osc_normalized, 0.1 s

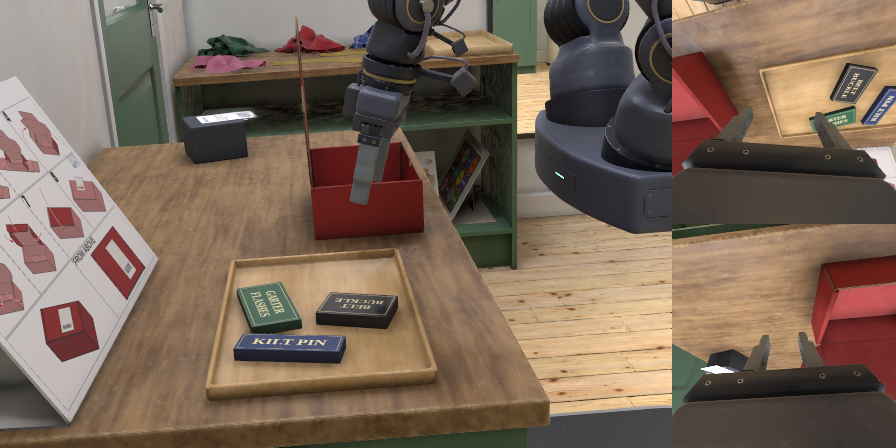R 425 -198 136, 50 0 -87, 1 100 0, 41. L 475 259 120, 24 -5 -97, 26 97 1, 89. Base. Camera 540 1277 407, -2 -95 -31, -100 4 -6

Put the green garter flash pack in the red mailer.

[0.000, 0.000, 0.000, 0.000, 0.000, 0.000, 0.26, 0.051, 0.052, -0.007, 0.006, 0.009, -0.114, -0.61, 0.000, 0.000, 0.000]
